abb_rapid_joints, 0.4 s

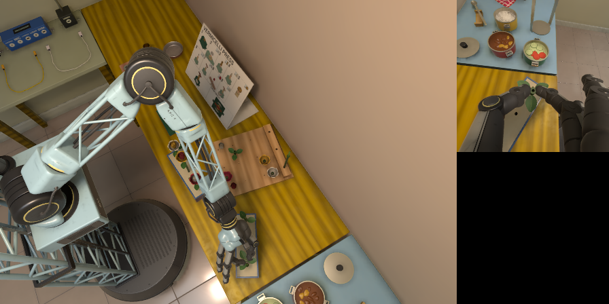R joints -6 59 -40 121 64 -7 97, 519 -430 195, -2 -65 -76, -100 -5 7, 6, tips 0 -16 176, 30 101 174, 0 14 178, -30 98 175. Torso joints 714. Base. Camera 468 -498 1401, 16 36 -92, 87 -48 -4
MoveAbsJ [-5.7,59.0,-40.0,121.0,63.8,-6.6,96.9], vmax, fine, tool0;
g_MoveTo 6.4;
Set_thumb [0.0,-15.7,175.6];
Set_index [30.3,101.1,174.0];
Set_middle [0.0,14.0,177.6];
Set_ring [-30.3,98.1,175.3];
Set_torso [714.4];
Set_base [0.0,0.0,0.0];

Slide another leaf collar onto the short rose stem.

MoveAbsJ [-1.5,57.3,-36.0,121.1,60.1,-10.7,97.3], vmax, fine, tool0;
g_MoveTo 0.0;
Set_thumb [0.0,-4.1,170.9];
Set_index [30.3,100.8,174.1];
Set_middle [0.0,-2.8,170.0];
Set_ring [-30.3,97.8,175.4];
